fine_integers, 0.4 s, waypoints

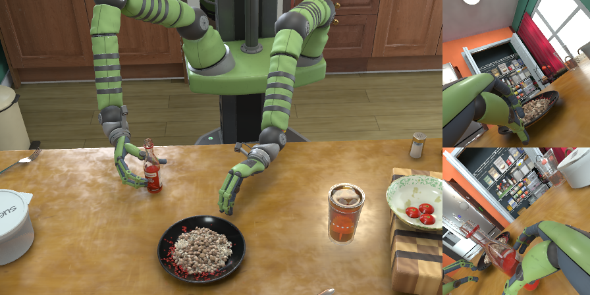R 700 -416 62, 56 78 -29, 81 -58 0, 86, tips 15 -9 143, 23 92 144, 6 91 144. L 874 -224 47, 57 -44 -69, -55 43 -72, 23, tips 15 -16 146, 23 -54 144, 6 -54 144. Camera 1958 -346 1139, -77 8 -63, 13 99 -3
70041,-41601,6214,-19218,-9838,-14262,8565,1488,-922,14293,2304,9158,14380,605,9128,14393,87360,-22372,4717,-11444,23456,-9990,2337,1484,-1578,14647,2335,-5411,14395,627,-5418,14400

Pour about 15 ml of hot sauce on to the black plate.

66867,-47214,9518,-19217,-9836,-14250,8585,1505,-886,14299,2299,9208,14359,604,9179,14401,84190,-19945,9640,-11447,23475,-9971,1813,1489,-2345,14648,2335,-5657,14396,627,-5663,14401
